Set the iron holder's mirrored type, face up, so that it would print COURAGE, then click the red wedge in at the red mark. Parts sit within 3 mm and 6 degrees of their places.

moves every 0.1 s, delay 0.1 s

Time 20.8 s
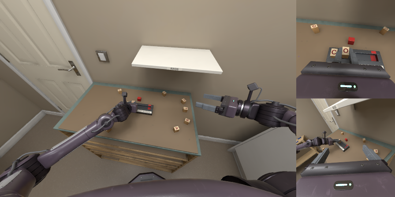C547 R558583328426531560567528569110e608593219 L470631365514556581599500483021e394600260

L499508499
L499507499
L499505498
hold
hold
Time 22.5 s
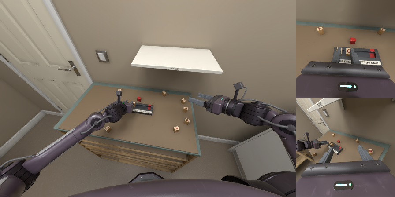C547 R554589340444537574583524551066e607595222 L461622357519556581597500477029e384595251

R489514525498518495500 L463487464499508500500
R490515526497518495500 L463488464499508500500
R491514524497518496500 L465490466499507500500
R493513521497516497500 L468491468500507500500
R494512519497515497500 L470490470500507500500
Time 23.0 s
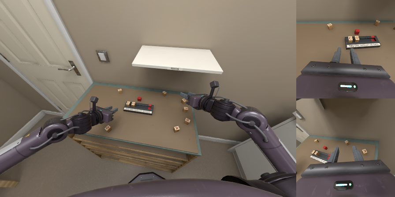C547 R549597354474544586596519520043e610595237 L442615338530557577593500464029e366565231

R493511518497514497500 L473490471500506500500
R493511518497514497500 L474491472500506500500e504419486
R493512519497514497500 L471491471500507500500e512428482
R492513520496516498500 L466489467500507500500e520435480
R490514521495517498500e485500543 L464487465500507500500e525442480
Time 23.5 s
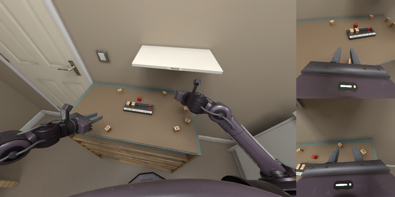C547 R544604365501551586599514490043e604599256 L425610322540557572588499452029e370521220

R490515521495517498500e485494547 L464488465500507501500e526455482
R491516521495517498500e483490548 L469490470500507501500
R491515521495517498500e477491546 L478493478500505500500
R490514521495518499500 L487496486500503500500
R489514520495517500500 L495498493
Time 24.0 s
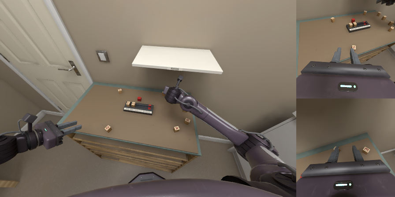C547 R539613378531559575589508456043e592595282 L411605308546557568582500443029e380505213

R489514520495517500500
R490514519495517500500
R490514519495517500500
R490514519495517501500
R491513518496516501500
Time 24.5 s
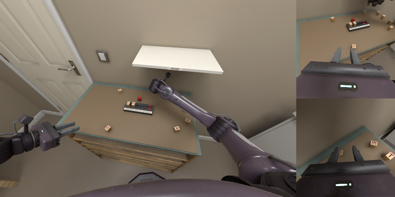C547 R533621390553565554570503428043e569593297 L411605307547557567582500443029e381504213

R492514515496514501500
R494514511497511501500 L501499499
R498515505499506501500
R501513501500502501500
R502506499
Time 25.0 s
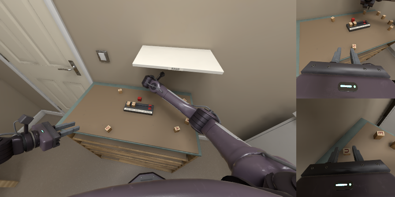C547 R530629395561568541556500417043e555589302 L411605307547557567582500443029e381504213

hold
hold
hold
hold
hold
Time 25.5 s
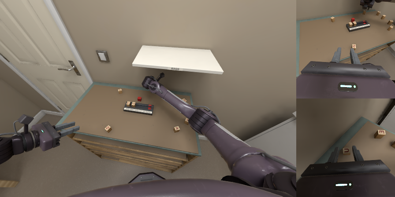C547 R530630395560568541556500417043e555589302 L411605307547557567582500443029e381504213

R502499498 L503499499
hold
L502500499
R502499499
L501499499
R501500499
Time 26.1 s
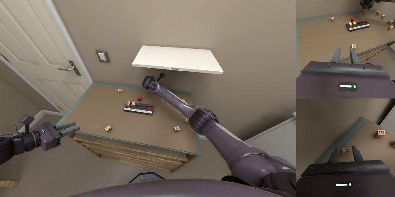C547 R531630395560568541556500417043e555589302 L411606307547557567582500443029e381505213

R502507499500501500500
R503516498
R503517498500501500500
R502513499
R501507499
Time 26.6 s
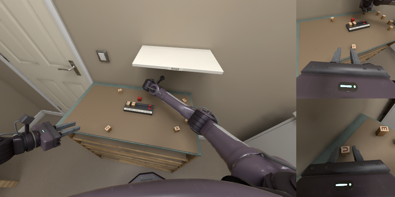C547 R531636395561568540555500417043e553590301 L411605307547557567582500443029e381505213

hold
hold
R501499499500500500480
hold
hold
hold
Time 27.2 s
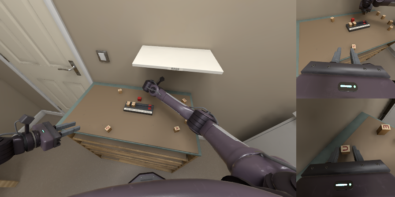C547 R531637395561568540555499417041e553590301 L411605307547557567582500443029e381505213

hold
hold
R502493499
R502479499500500500495
R500468498500498500500
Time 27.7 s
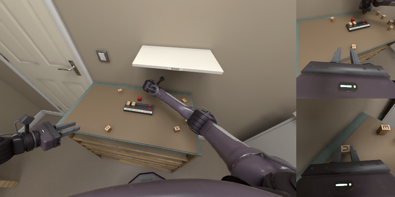C547 R531635395561568540555499417027e554589302 L411605307547557567582500443029e381505213

R496465496500493501500
R493471495500489500500
R490485494500485500500
R488496494500483500500
R487499493501482500500
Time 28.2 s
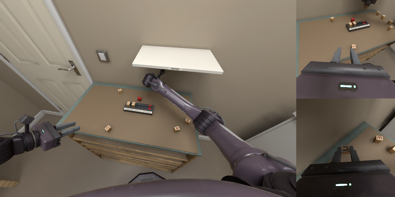C547 R527622393552568551571500429027e562592299 L411605307547557567582500443029e381505213

R487499493501482500500
R488500493500482500500
R487500493500482501500
R487500492500482501500
R487500492500482500500e508512487
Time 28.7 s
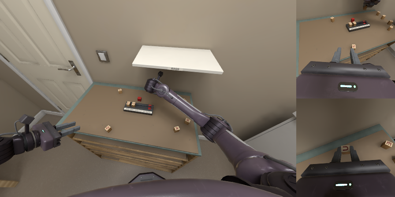C547 R519622390531568567591500458027e570597293 L411605308547557567582500443029e381505213

R487499492500482500500e506512486
R487499492500482500500
R487499492500482500500
R487500491500482500500
R487500491500482500500
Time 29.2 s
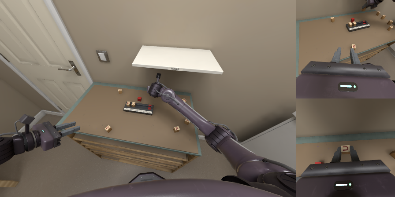C547 R511622386506568573600500492027e573603286 L411606308547557567582500443029e381505213

R486500491500481500500
R486499490500481501500
R487499490500482501500
R487499490500482500500
R486499490500482500500
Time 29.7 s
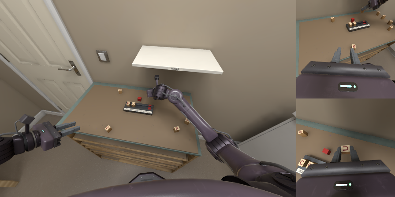C547 R503622381480568570596500528027e572608281 L411606308547557567582500443029e381505213

R486500490500482500500
R487500489500482500500
R487499489500482500500e494501503
R487499489499482500500
R487499489499482500500
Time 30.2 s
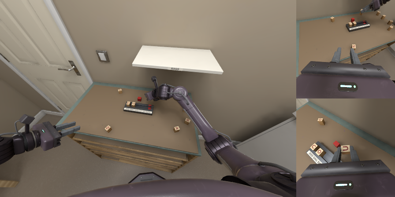C547 R494622375457568559581499559027e570608281 L411605308547557567582500443029e381505213

R488499489500482501500
R488499488500482501500
R489499488500482500500
R489499488500482500500
R488499488500482500500
